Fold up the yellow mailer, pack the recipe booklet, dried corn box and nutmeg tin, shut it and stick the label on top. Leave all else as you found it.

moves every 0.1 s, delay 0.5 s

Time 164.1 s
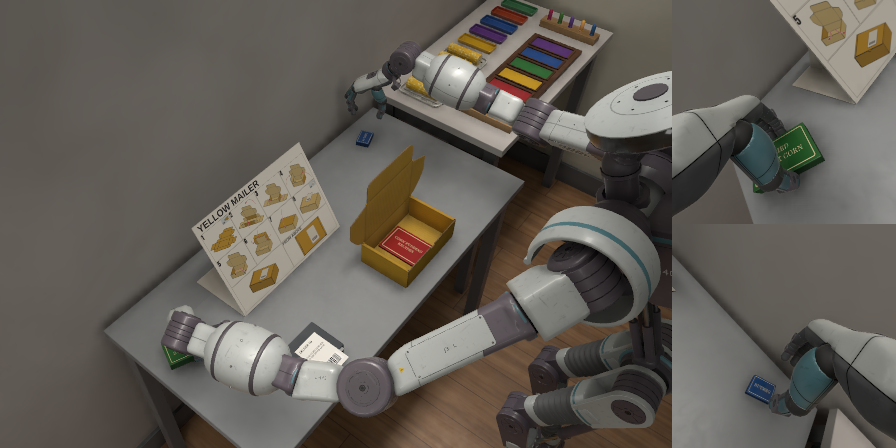C548 R527845686500600500405500532068t521514653i530602655m506603654e651807625 L412871479500600500548500412070t522488654i530398655m506397655e525805413

L500478500
hold
hold
hold
R500508500 L514498503500502501500
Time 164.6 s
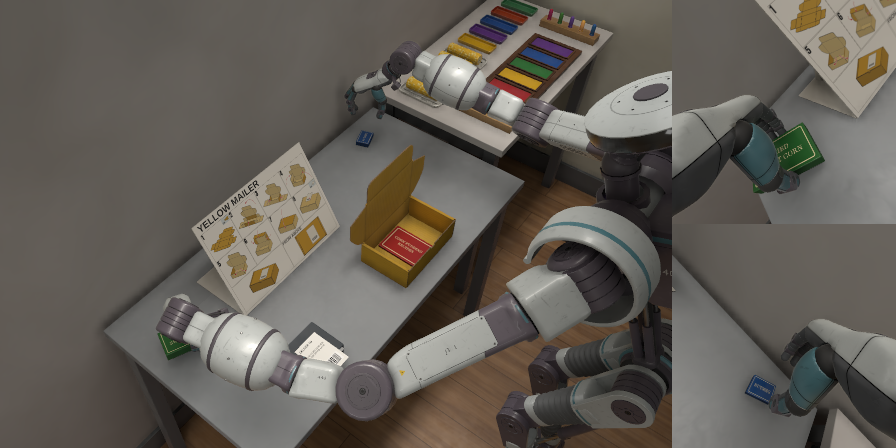C548 R527845686500600500405500532068t521514653i530602655m506603654e651807625 L412856479500600500548500412070t521488653i530399654m506398654e524800409

R501517500 L529496505500505501500
R501526499 L541494505500508501500e515501464
R501526499 L545492505501509501500e515497462
R500530499 L551493506501510501500
R500532499 L555494507501510501500
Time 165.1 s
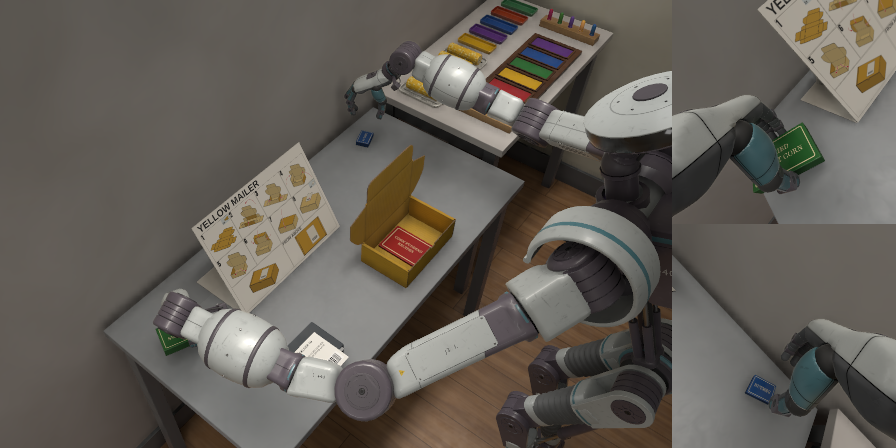C548 R527846686500600500405500532068t521514653i530602655m506603654e651807625 L413854480500600500547500412070t521488653i530399654m506398654e524800407

R500530500 L559492508500511501500
R501527500500500500500t500501500i500499500m500499500 L561491508500512501500
R501522500m500498500 L564492509500513501500
R501519499t500504500i500498500 L565492511501513500500
R500512500t500506500i500495500m500496500 L565493513501513500500t502487500m500503500
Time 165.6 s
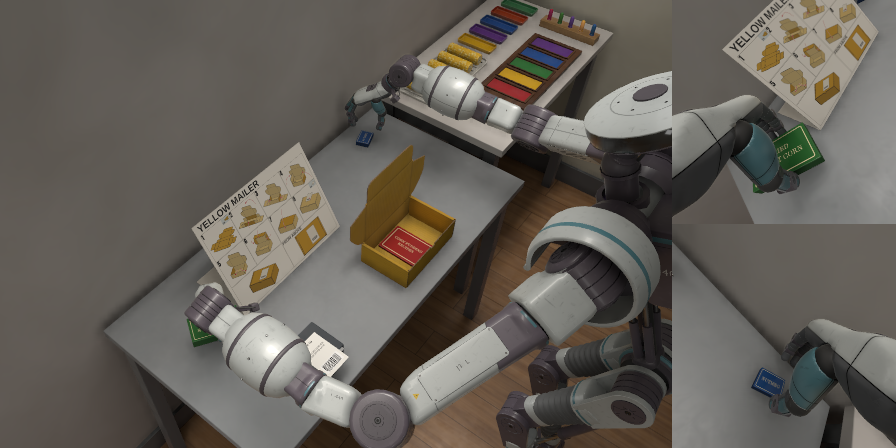C548 R527861686500600500405500531068t521514653i530602655m506603654e650812622 L437851483496600500533501406070t521488653i530399654m506398654e533799388

Ri500495500m500495500 L564493514501513501500e509482479
R500501500t500504500i500495500 L562494516500513501500e506484484
Rt500504500i500495500m500495500 L560494518500512501500
Ri500495500m500495500 L557496521501512500500
Rt500503500i500495500 L554496524501512500500
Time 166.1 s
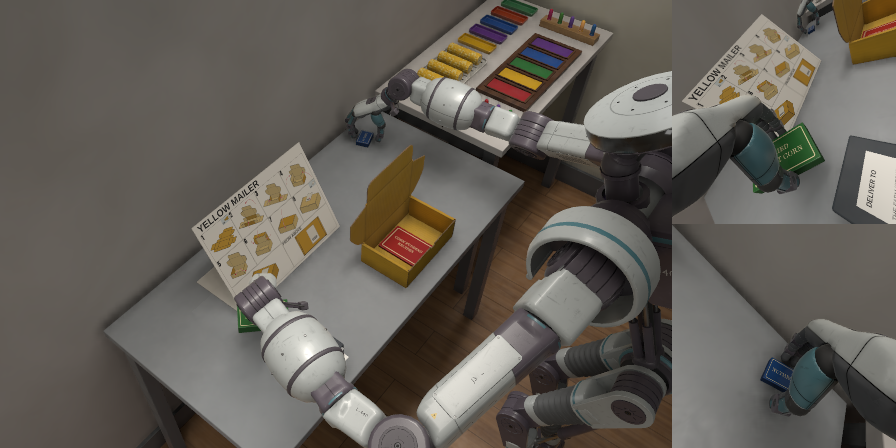C548 R527871686500600500405500531063t521517653i530600655m506600654e648814620 L469847488493600501512502401070t521488653i530399654m506398654e540792372

Rt500503500i500495500m500495500 L552497527500512501500
Rt500503500i500495500m500496500 L552498529500512501500
Rt500503500i500495500m500496500 L553498530501512501500
Rt500504500i500495500m500495500 L553498532501512501500
Rt500499500i500495500 L552498535500512501500
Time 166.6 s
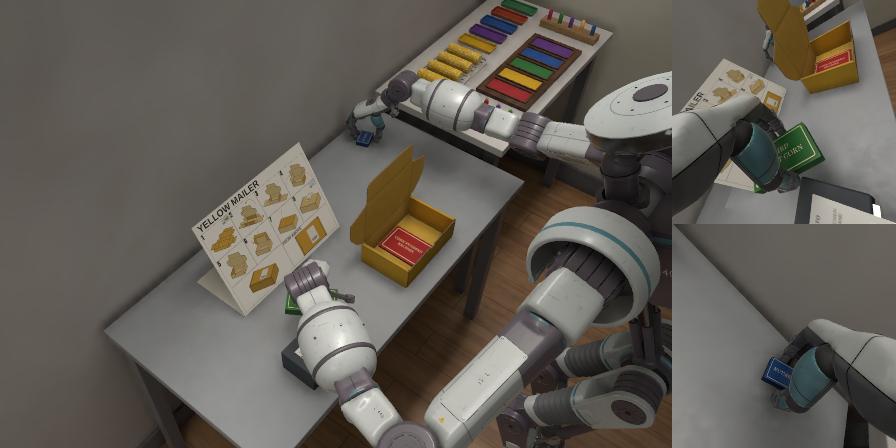C548 R527871686500600500405500532049t521523653i530592655m506593654e649815620 L498844498491600503491502400070t522488654i530398654m506398655e542788368

Rt500501500i500499500m500501500 L549498537500512501500
Rt500506499i500497499m500500499 L546499540500512501500
R500499501t501512498i500496498m500499499 L543499543500512501500t500488499i500508500
R500492500t501513498i500494498m500497499 L540500547500513501500
R500483500 L538500550501513502500
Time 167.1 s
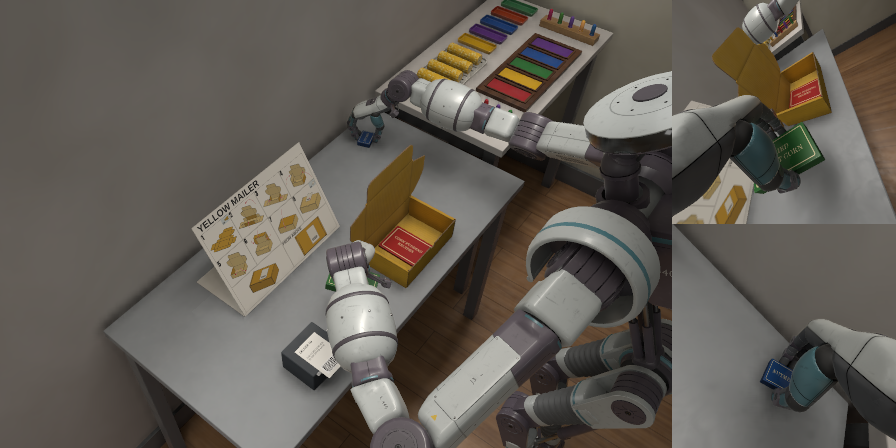C548 R527871686500600500405500532042t521524653i530587655m506587655e649815620 L525843514489599506470502405070t522488654i530398654m506398655e540800377

R500472500i500492499m500496499 L536501551501513502500
R500464500 L535502551500512502500
R499456500 L530505549501509502500
R499453501 L525511544502504502500
R500457501e502483510 L517521533
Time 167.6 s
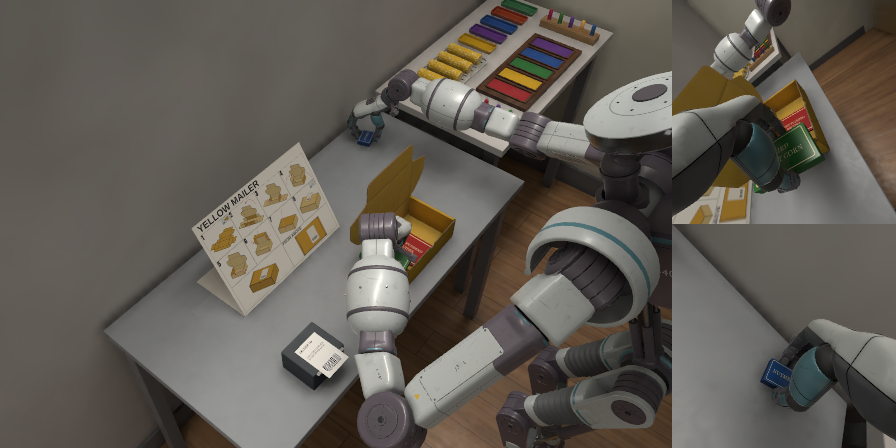C548 R527868686500600500405500532041t521526653i530587654m506588654e649814620 L546843537487599508450501414070t522488653i530398655m506397655e536817403

R500466500 L509531523501500500500
R500480499 L502540512498500496500
L498543505495500492500
L495537502494500492500
L495527502495500494500t500491500i500506500
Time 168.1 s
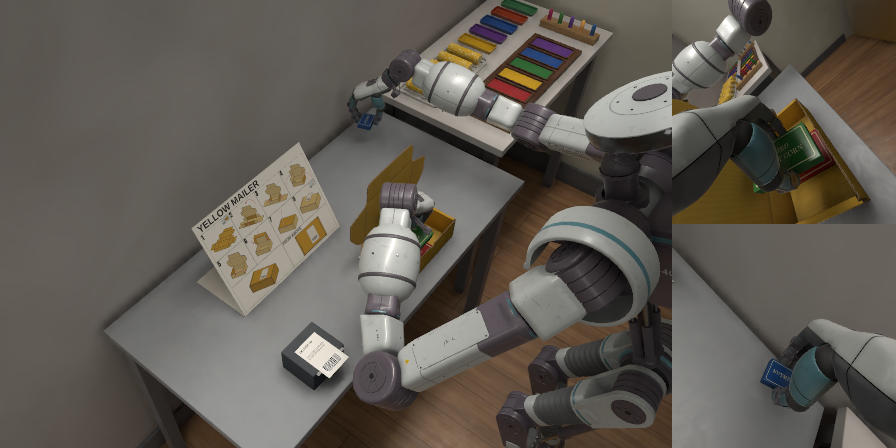C548 R527850686500600500405500532040t521526653i530587655m506588654e650810624 L560847559485598511439500421070t522488653i530398655m506397655e535826427

L498516501497500496500t500497500i500502500m500501500
L500509500t500501500i500499500m500499500
hold
Li500499500m500499500
Lt500501500i500499500m500499500
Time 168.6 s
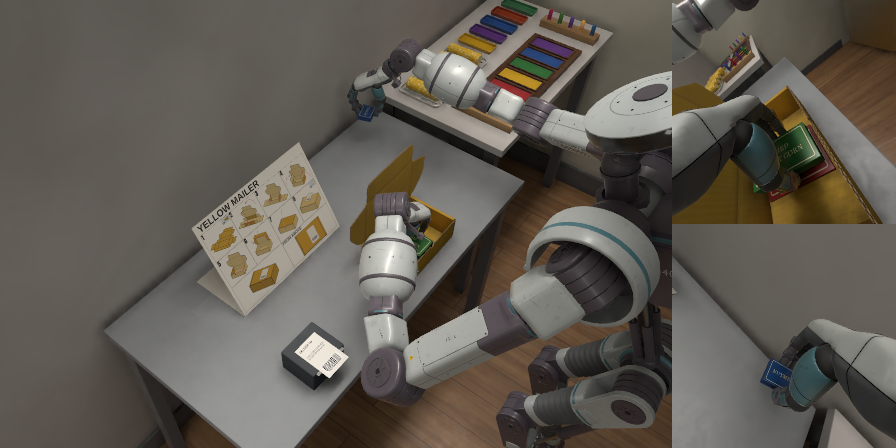C548 R527843686500600500405500531040t521526653i530587655m506588654e651806626 L560867564495600504439500421070t522488653i530398655m506397655e540833434

Lt500503500i500497500m500496500
Lt500507500i500492500m500492500
L500497500
L502483498502500503500t500504500
L504466496505500506500t500497500i500503500m500503500
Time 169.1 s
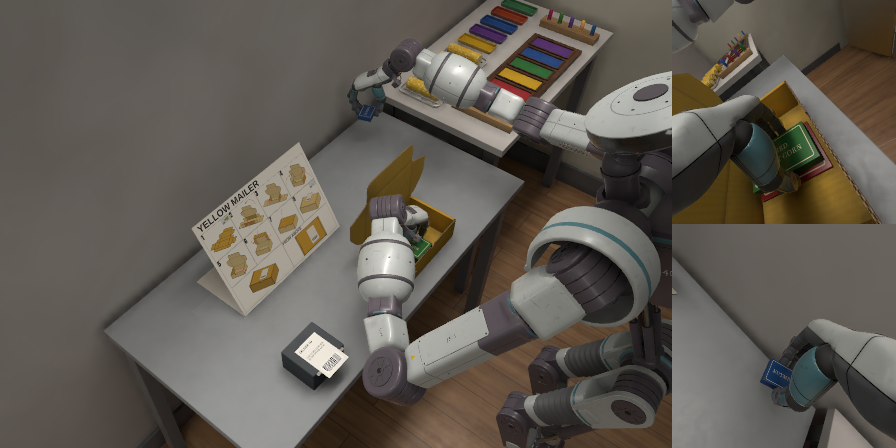C548 R527843686500600500405500531040t521526653i530587655m506588654e651806626 L560869564497600503439500421074t522490653i530396655m506396655e541834434

L504451493506500507500t500493500i500507500m500507500
R500499500 L502443489506499506500t500490500i500510500m500510500
L496438486504495499500t499489500i500511500m500511500
L490438484503490491500t499490500i500511500m500511500
L483438479504484482500t500490500i500511500m500512500
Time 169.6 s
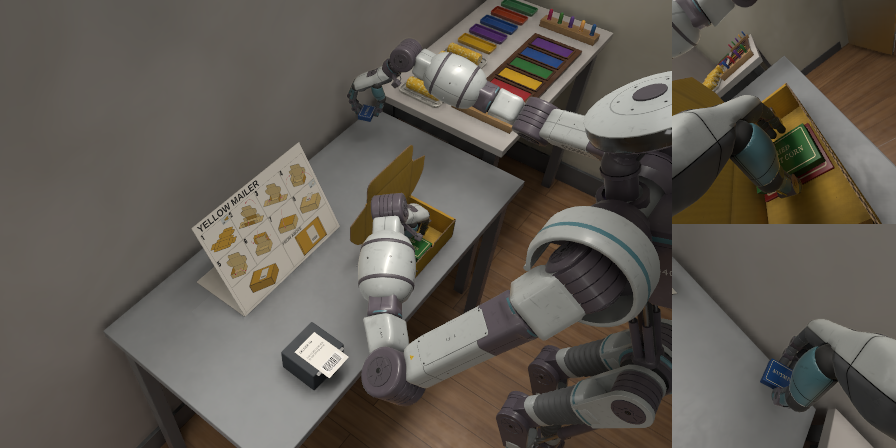C548 R527843686500600500405500531040t521526653i530587655m506588654e651806626 L561862564493600506439500421087t522496653i530389655m505389655e539832433

L478438474505479476500t500491500i500511500m500512500
L473442468506475471500t500491500i500512500m500512500
L470450464507473468500t500491500i500511500m500507500
L469464462507474468500t500490500i500505500m500505500
L468477462507475470500t500500499m500502500
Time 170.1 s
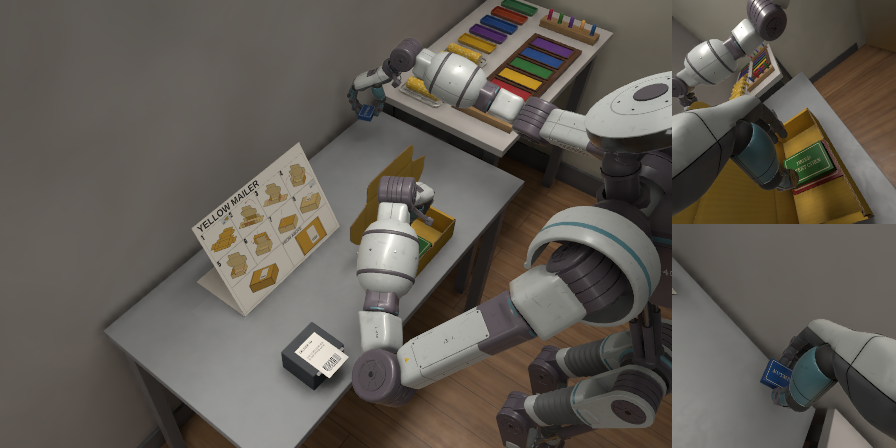C548 R527843686500600500405500531040t521526653i530587655m506588654e651806626 L558832557498599513450511414056t521481653i530405655m506405655e534824426

L466491460506478474500t500497499i500504499m500504499e533498439
L464500458505481477500t500499500i500502500m500502500e532490439
L462505458505482479500t500496500m500502500e532486443
L459506458504482479500t500496500
L461507467504481478500i500502500m500501500
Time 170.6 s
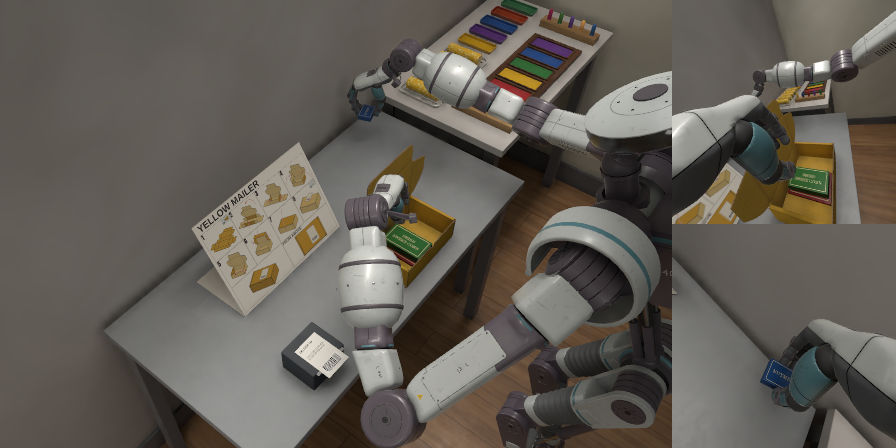C548 R527843686500600500405500531040t521526653i530587655m506588654e651806626 L547809541534589530498533406031t522469654i530418655m506417655e538820403

L471507491505481478500t500499500i501500500
L482506516505482479500t500499500i500499500
L489505535504484482500i500499500
L492503537503487486500m500499500
L495502524
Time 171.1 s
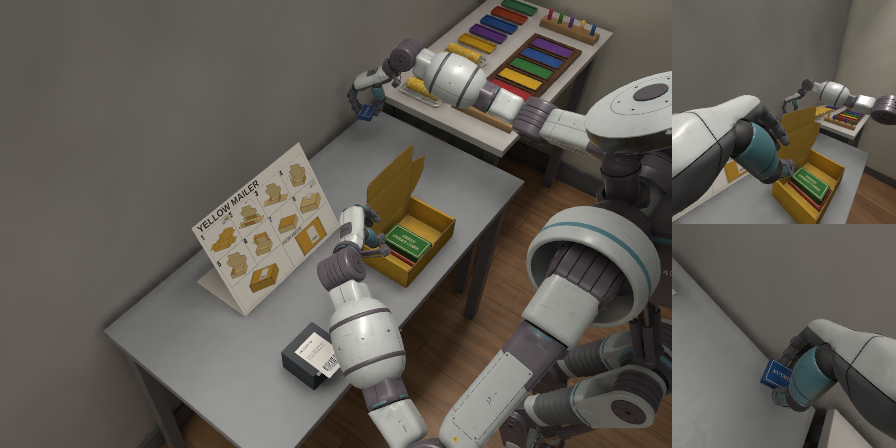C548 R527843686500600500405500531040t521526653i530587655m506588654e651806626 L527808520553565555546533417025t522466653i530420655m506420655e558816371

L498501508500497497500
hold
L500501499500499500500
hold
hold
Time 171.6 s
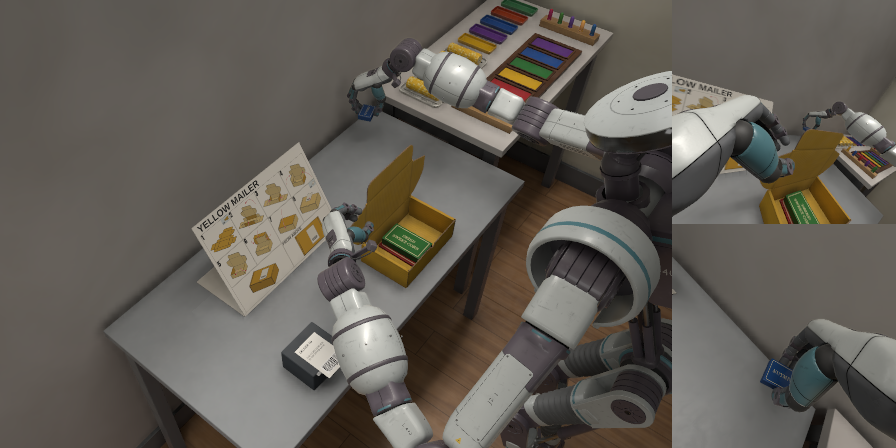C548 R527843686500600500405500531040t521526653i530587655m506588654e651806626 L522809533553546571571521433025t522465653i530419655m506419655e558821376

hold
hold
R501500500
hold
R501500500
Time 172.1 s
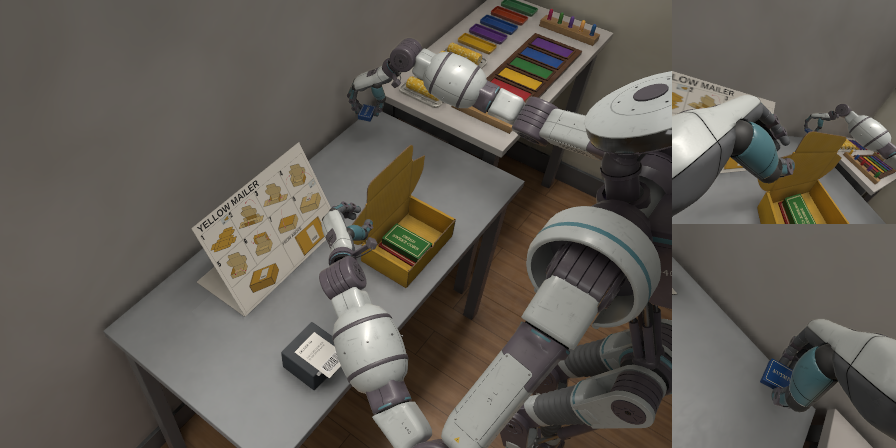C548 R527843686500600500405500531040t521526653i530587655m506588654e651806626 L521809533553546572572521434025t522465653i530419655m506419655e558821376

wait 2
R511499490500497500500
R523499480501494500500
R534500473501491501500
R538499469501489501500
R543499465501488501500
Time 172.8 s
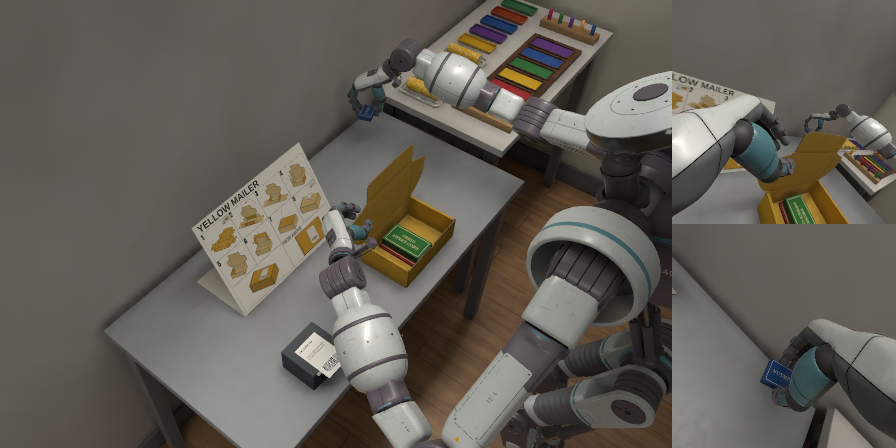C548 R528843686500600500405500531040t521526653i530587655m506588654e651806626 L521809533553546572572521434025t522465653i530419655m506419655e558821376

R545500460501488500500
R549500458500487500500
R550499457500486500500
R551499457500485500500
R551500456501485500500e559496499
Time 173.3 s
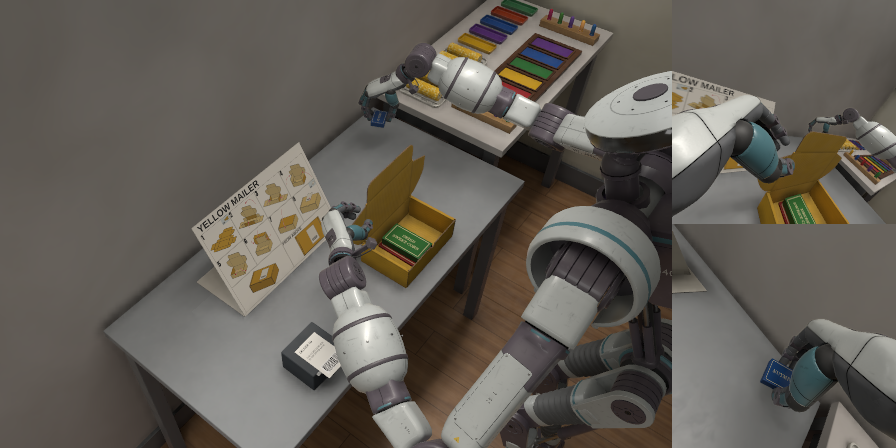C548 R541843675499600503402498519040t521526653i530587655m506588654e672815627 L522809533553546572572521434025t522465653i530419655m506419655e558821376

R549500457501484500500
R547500458500484500500
R543499460500485500500
R539500462501486500500
R533499462501486500500
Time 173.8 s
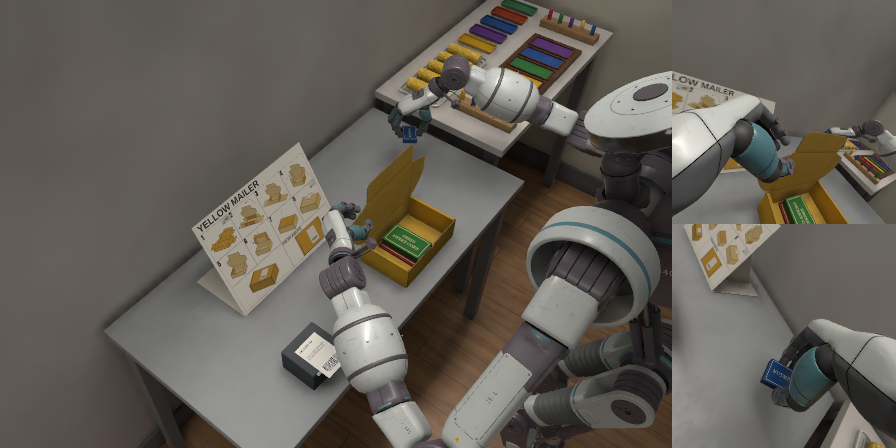C548 R566843654497600506400497495040t521526653i530587655m506588654e703818627 L521809533553546572572521434025t522465653i530419655m506419655e558821376

R526499460500486499500
R515498451500486499500
R505498440501486500500
R495498433501485500500
R486498432501485500500
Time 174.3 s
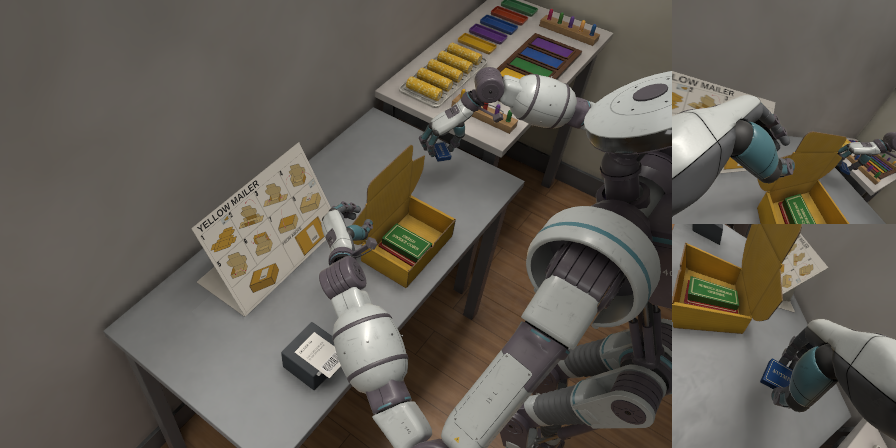C548 R589843634494599509405497470040t521526653i530587655m506588654e727812625 L521809533553546572572521434025t522465653i530419655m506419655e558821376

R476498438501486500500
R469499446501486500500
R463501452501484500500
R458503454501483500500
R457504456501485501500
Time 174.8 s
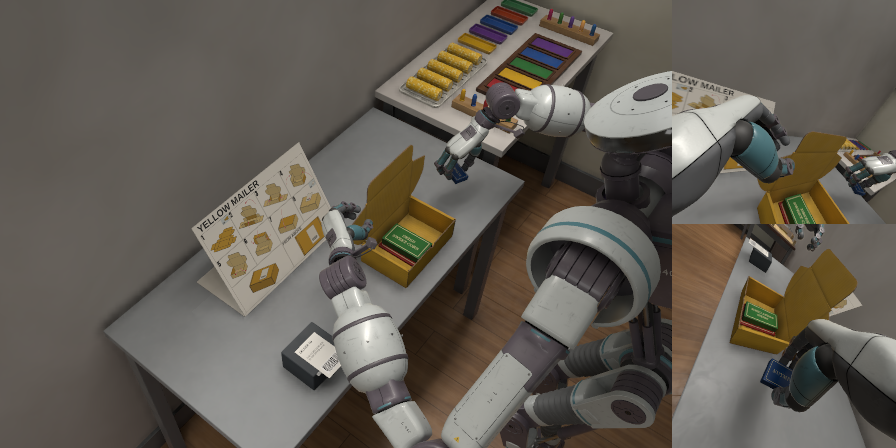C548 R593842606492599510415498447040t521526653i530587655m506588654e726815624 L522809533553546572572521434025t522465653i530419655m506419655e557821376

R457506459501488501500
R460511463502493502500
R464518469502497503500
R476529482498500499500
R487536494494500494500
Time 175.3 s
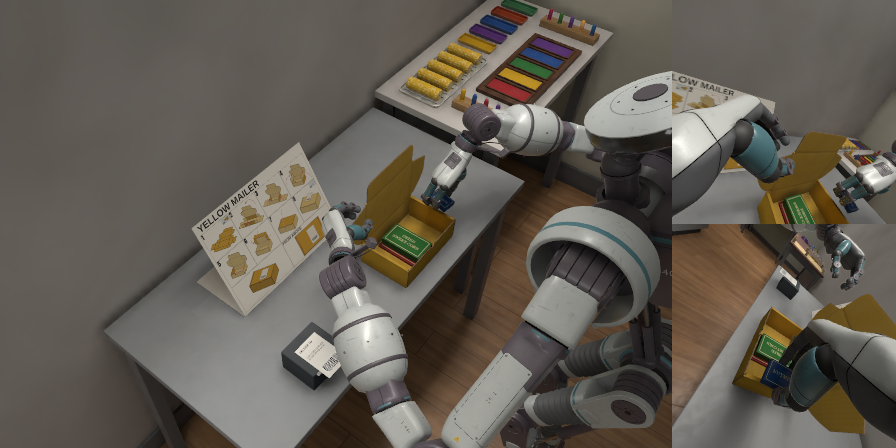C548 R576842579489599511432500426040t521526653i530587655m506588654e697827621 L521809533553546572572521434025t522465653i530419655m506419655e557821376

R495535502492500492500
R498528503494500493500t501508499i500494499m500497500
R499517502496501496500t500503500i500498500m500499500
R500509500498501498500t500499500i500501500m500501500
hold
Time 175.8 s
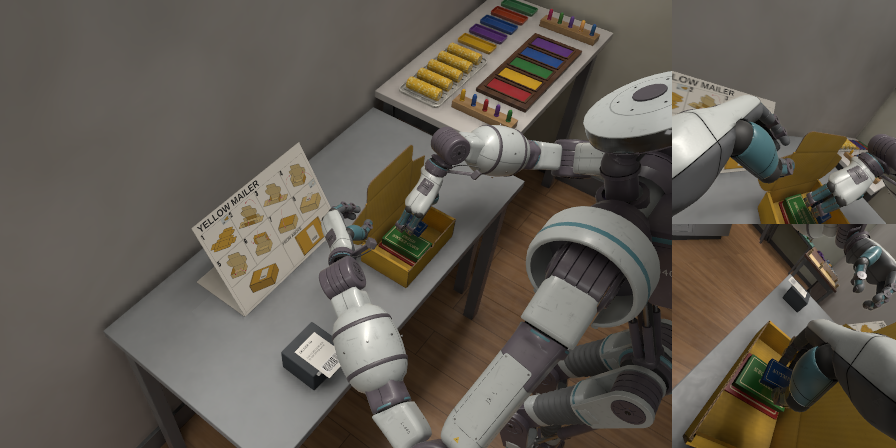C548 R559852564488599510439501421040t521526653i530587655m506588654e679834613 L521809533553546572572521434025t522465653i530419655m506419655e557821376

R500501500t500499500i500501500m500501500
Ri500501500m500501500
Rt500497500i500503500m500503500
Rt500493500i500508500m500507500
R500497500i500509500m500508500
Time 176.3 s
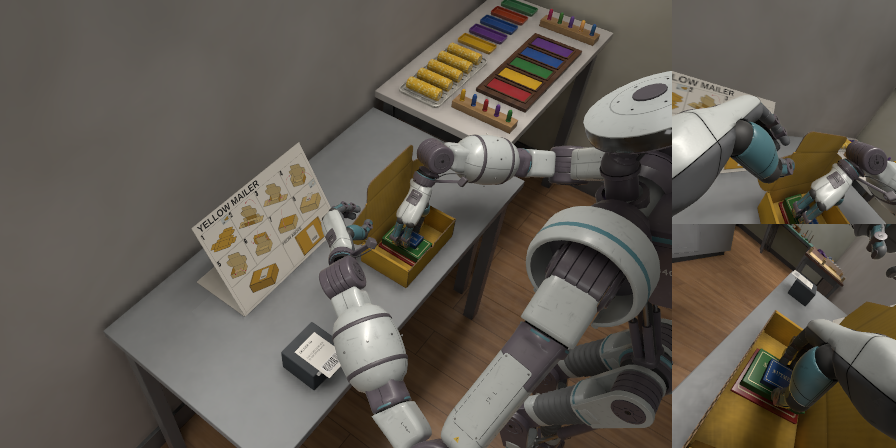C548 R558862564497600502439500421043t521525653i530588655m506589654e679836611 L521809533553546572572521434025t522465653i530419655m506419655e557821376

R502485499503500503500t500496500
R504472498505500506500
R508465497506500507500
R510469497505500507500e508495505
R507481498504500505500
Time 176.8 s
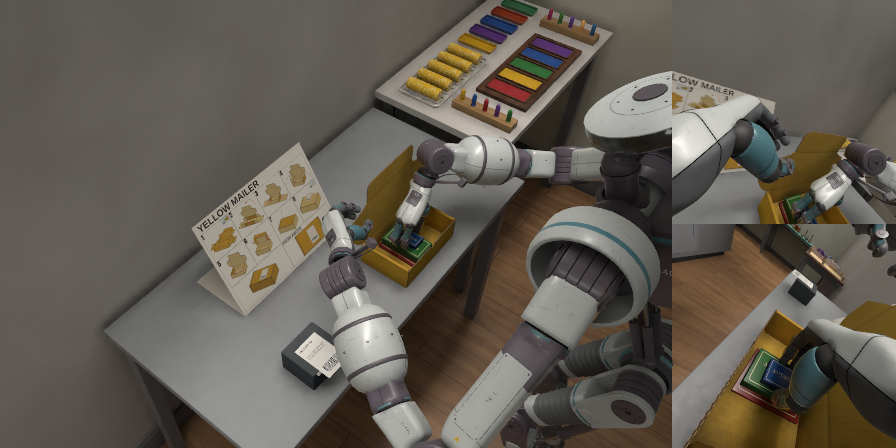C548 R558862564497600502439500421053t521520653i530593655m506594654e679836611 L521809533553546572572521434025t522465653i530419655m506419655e558821376

hold
hold
hold
R500500500
hold
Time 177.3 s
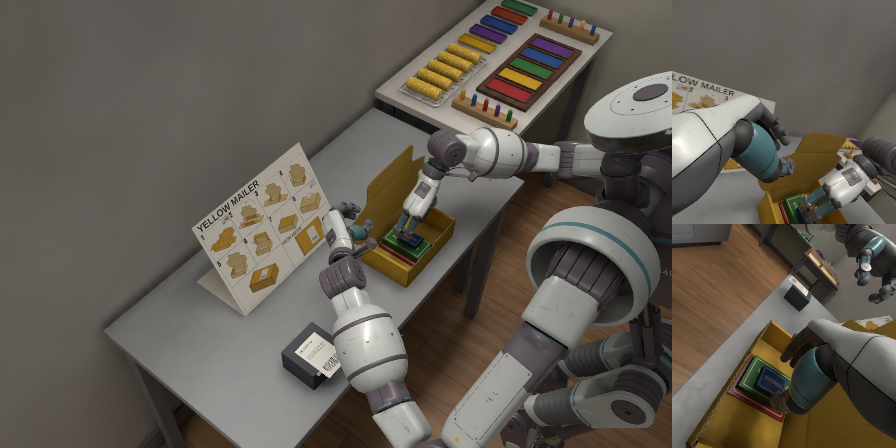C548 R561849564487599510439500421059t521518653i530598655m506598654e682833614 L521809533553546572572521434025t522465653i530419655m506419655e558821376

R500500501 L500500500
R498500501 L498500501 B498499500
R496500502 L496501502 B496499500
R495500502 L494500503 B494498500
R493500503 L493499503 B493498500
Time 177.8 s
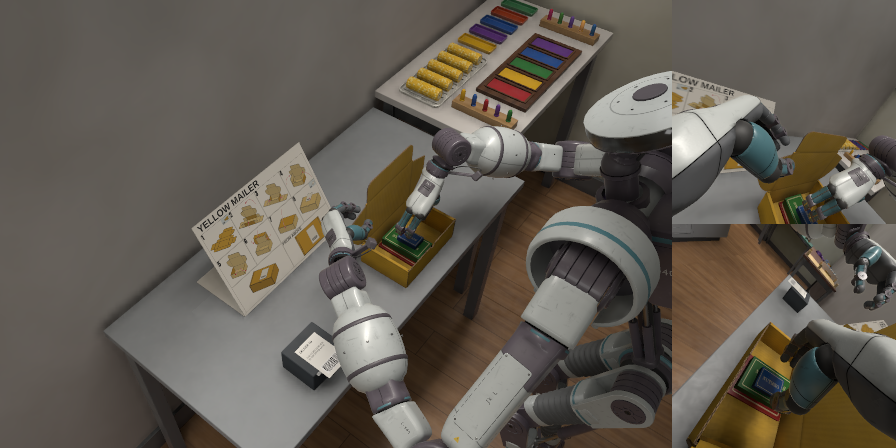C548 R561848564486598511439500421059t521518653i530598655m506598654e682833614 L521809533553546572572521434025t522465653i530419655m506419655e558821376

R491500504 L491499504 B491497501
R489500505 L489500505 B489496501
R488500506 L488500505 B488496501
R487499506 L488499506 B487496500
R486499506 L486500506 B485495500
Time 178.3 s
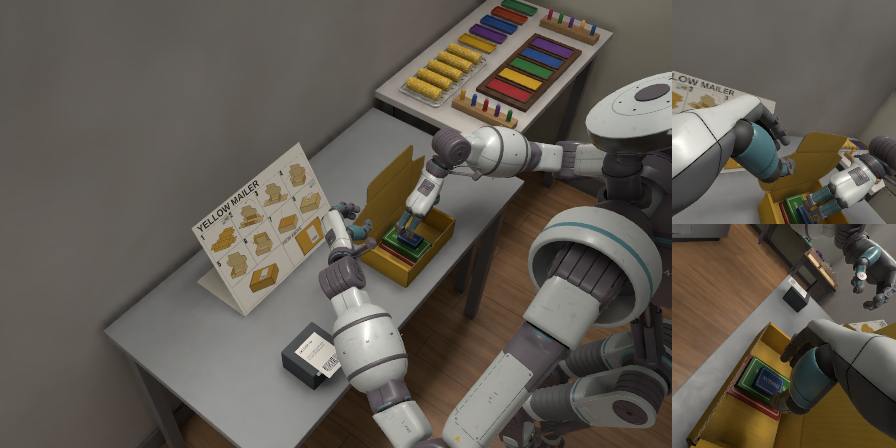C548 R561848564486598511439500421059t521518653i530598655m506598654e682833613 L521809533553546572572521434025t522465653i530419655m506419655e558822377

R485500506 L484501507 B484495500
R485500507 L484499507500500500500 B484495501
R485500507 L484499507 B484495501
R484500507 L483500507 B484494501
R484500507 L484500507 B484494501
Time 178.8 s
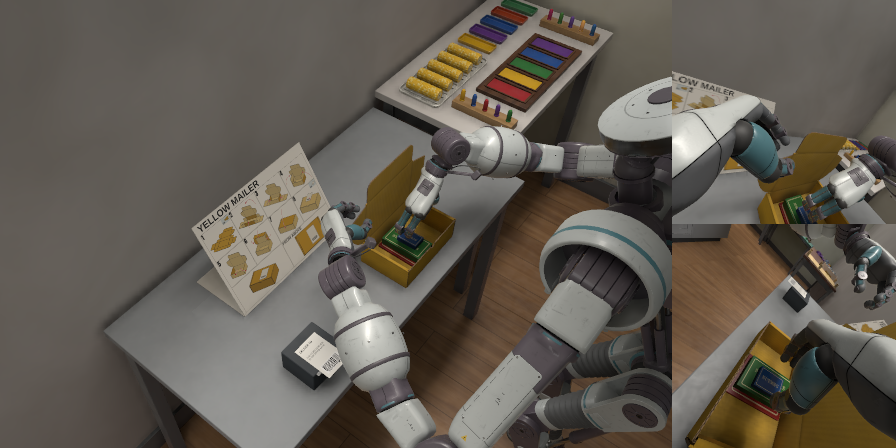C548 R561848564486598511439500421059t521518653i530598655m506598654e682832611 L521809534553546572572521434025t522465653i530419655m506419655e562823380

R485500507 L485500507 B484495501
R485500506 L485500507 B485495501
R486500505 L486500506 B486496500
R487500506 L486500505500500500500 B487496500
R488501506 L488501505 B488496500
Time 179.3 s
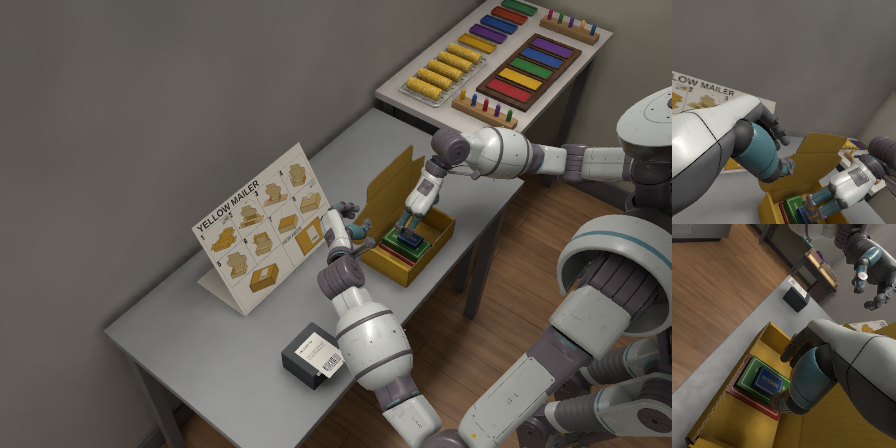C548 R561848564487599511439500421059t521518653i530598655m506598654e684831608 L521809534553546572572521434025t522465653i530419655m506419655e567825384

R490500505 L490500505 B490496501
R492500504 L492500504 B491497501
R493500503500501500500 L492500503 B493498500
R494500502 L494500502 B495499500
B497499500
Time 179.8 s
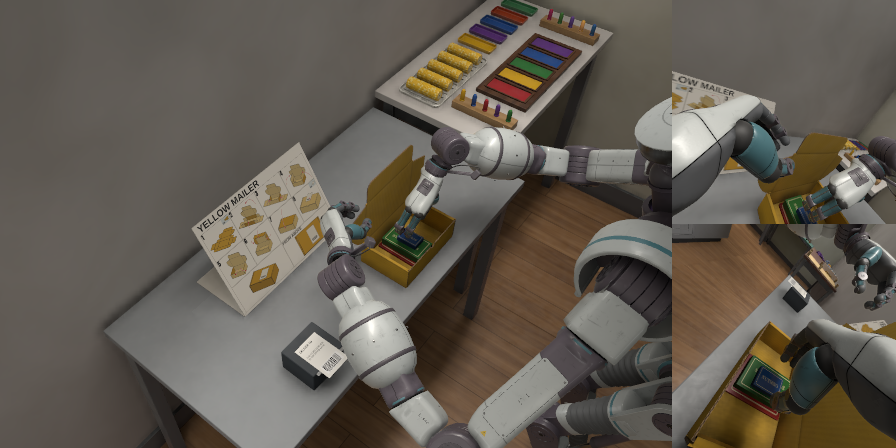C548 R560848564487599511439500421059t521518653i530598655m506598654e685830605 L521809534553546572572521434025t522465653i530419655m506419655e570825386

hold
hold
hold
L499500500
hold
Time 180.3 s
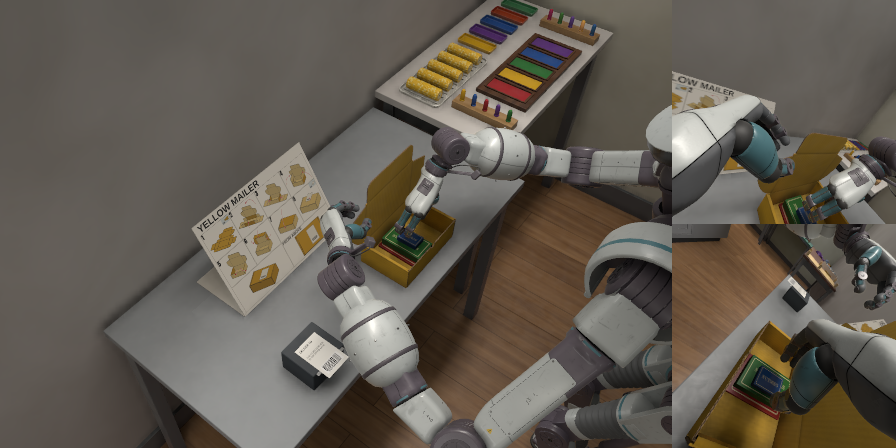C548 R560848564487599511439500421059t521518653i530598655m506598654e685829603 L521809534553546572572521434025t522465653i530419655m506419655e572826388

hold
R500500500
hold
hold
R507494511494506499500t500504500i500498500m500498500 L497496515500498492500
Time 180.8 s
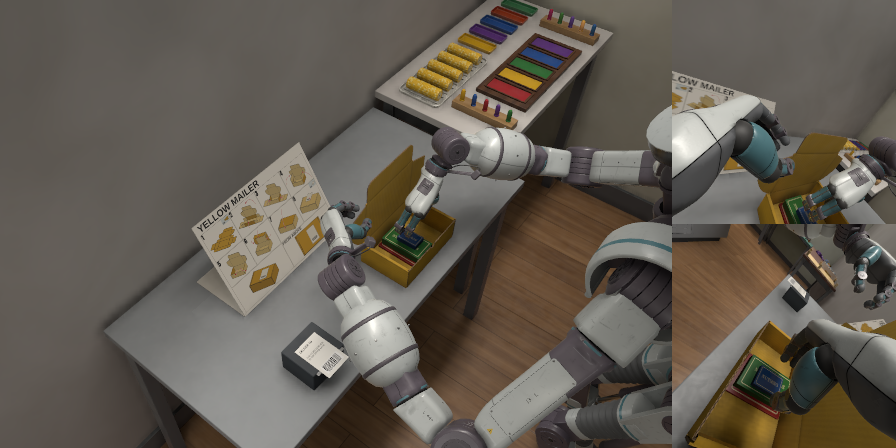C548 R560848565486598511439500421059t521518653i530598655m506598654e685829603 L520809534553546572572521434025t522465653i530419655m506419655e572826388

R515487522488513497500t500508500i500494500m500495500 L496492529501495485500
R523482535483520496500t500510500i500491500m500491500 L500491537500495484500
R528480539480523495500t500511500i500489500m500489500 L508495536499496488500m500501500
R531477543478525494500t500510500i500489500m500489500 L515497533498497493500
R531476542477526494500t501505499i500495499m500499499 L521501530498498496500t500499500i500501500
R529475541476527494500t500498500i500499500m500499500 L522502528499499498500t500498500i500502500
R526475537474527495500t500499500i500498500m500498500 L522505528499500498500t499500500i500501500m500501500
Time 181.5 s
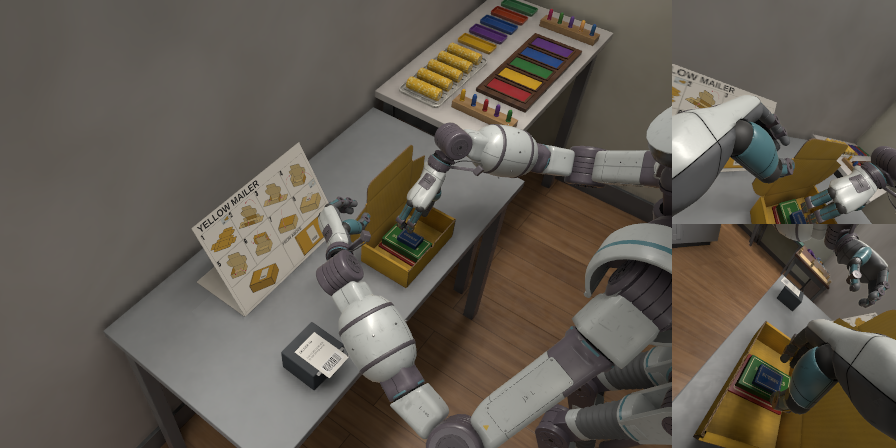C548 R564845570490599502430494429051t521523653i530595655m506595654e692830605 L519807541555538574577511437025t522465653i530419655m506419655e569826395

R521475529474526496500t500501500i500499500m500500501 L518503524t500499500i500502500
R514475522474526497500t501512498i500492498m500497499 L514503518499500499500i500502500m500502500
R501472517472526500500t500501500i500499500m500499500 L508502509t500496500i500505500m500505500
R488470517470527503500t500501500i500499500m500496500 Li500505500m500505500
R474469520468528505500t500503500i500498500m500498500 Lt500496500i500505500m500505500
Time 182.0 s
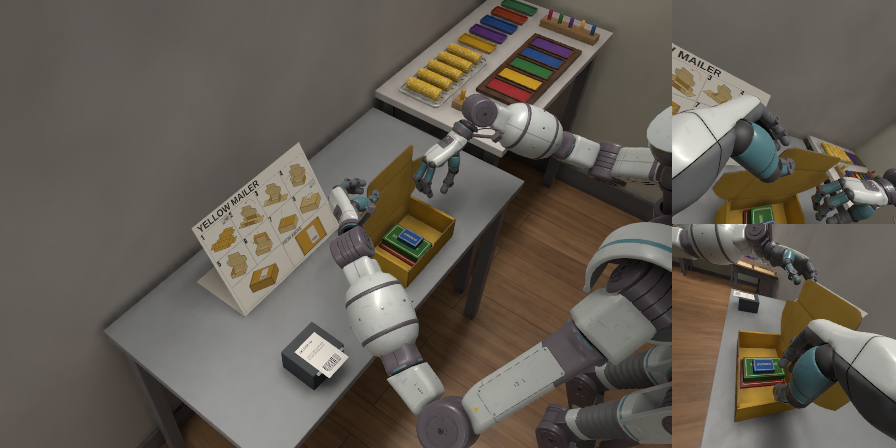C548 R579832589493593465406482472033t521531653i530584654m506586654e713830608 L528806557557534575579501439023t522464653i530421655m506420655e567828405

R467469525467529506500t500498500i500500501m500499500 Lt500496500i500506500m500505500
R466472523471525506500t500501500i500499500m500499500 Li500506500m500505500
R470479516478520505500t500504499i500497499m500497499 Lt500496500i500506500m500505500
R476488502486512502500t500499501i500499500m500501500 Lt500496501i500506500m500506500
R481497489493506500500t500502500i500498500m500499500 Lm500506500
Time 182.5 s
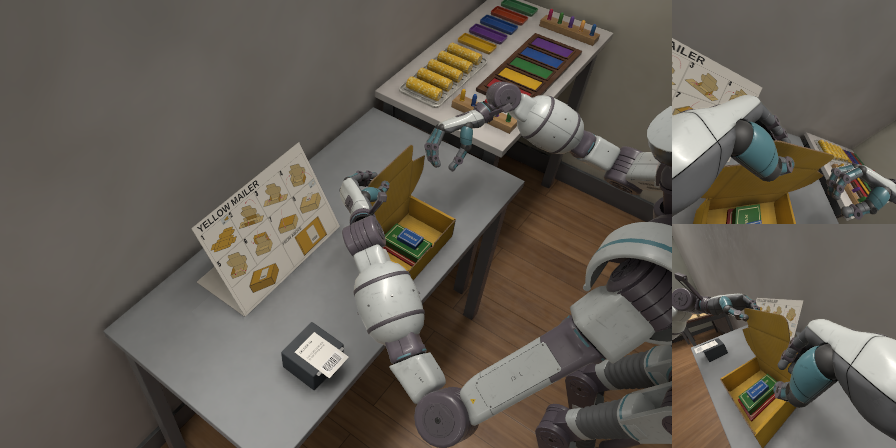C548 R580817599469566432405483526026t522535653i530581654m506582654e720837602 L533807564557534574579500439015t522460653i530426655m506425655e567829408

R479502477497502499500t499497501i500502501m500500501 Lt500495500
R475505469499501498500t500501500i499500500 Lt500494498i500505498m500502499
R474505468499500498500t500499500i500502500e478508487 Lt501483494i499512495m501505497
R478504471t500501500i500499500m500498500 Lt503473489i499518492m501508495
R485502481500500499500t500504500i500496500m500495500 Lt503470487i499520491m501509495
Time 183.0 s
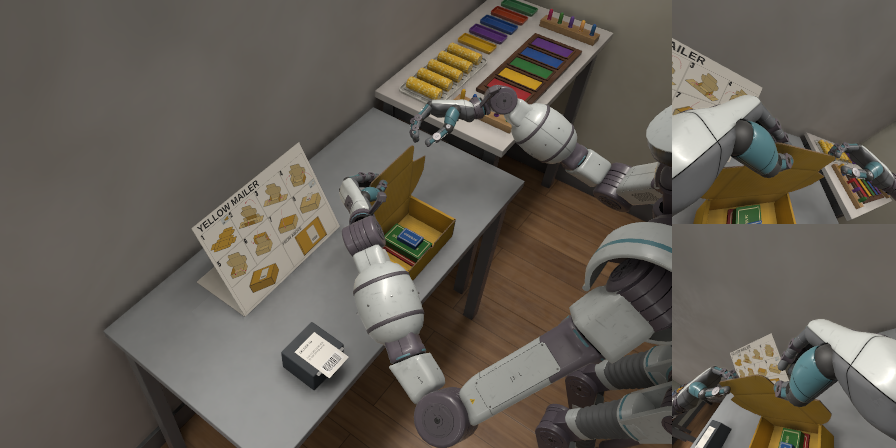C548 R564804606442534426420496560021t522537653i530578654m506581654e711843595 L533807564558534574579500439002t522455654i530433655m506433655e567829408

R493501490m500495500 Lt503470487i499521491m501510495
R498500498i500495500m500495500
Rt500503500i500495500m500495500
Rt500503500m500495500 Lm500510495
Rt500503500i500495500m500495500
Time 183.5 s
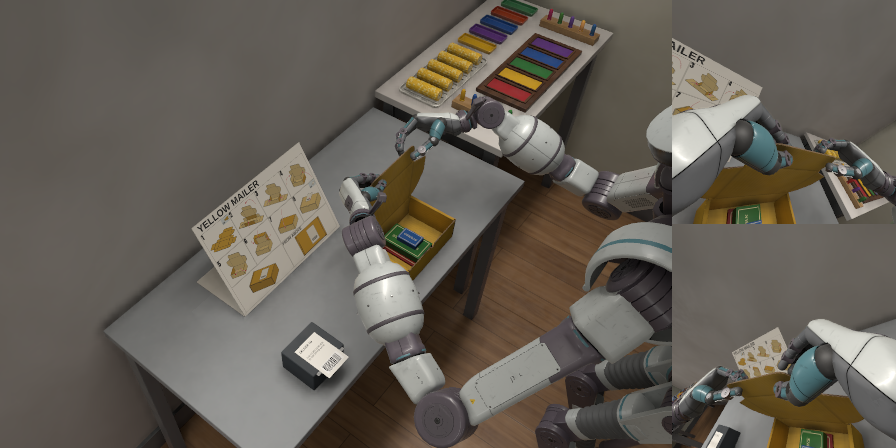C548 R553806592443534425421500561021t522537653i530579654m506579655e702846589 L533807564558534574579500439000t522453653i530436655m506435654e567829409

Rt500499500i500495500m500495500
Ri500495500m500495500
Rt500501500i500498500m500499500
Rt500509498i500496498m500498498
Rt501520494i500490495m500495497
